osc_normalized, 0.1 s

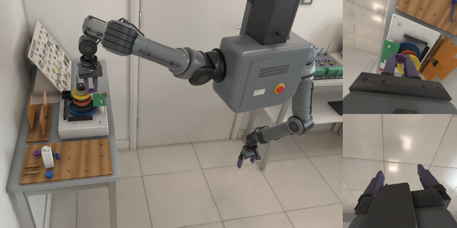R 169 -270 378, 0 0 -100, 11 -99 0, 94. L 304 602 991, 0 1 -100, 3 100 1, 26. Base. Camera -875 790 1777, 71 -35 -61, -39 -92 8

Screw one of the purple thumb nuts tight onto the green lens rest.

[0.000, 0.000, 0.000, 0.000, 0.000, 0.000, -1.00, 0.071, -0.057, 0.010, -0.003, -0.002, 0.293, 0.99, 0.000, 0.000, 0.000]
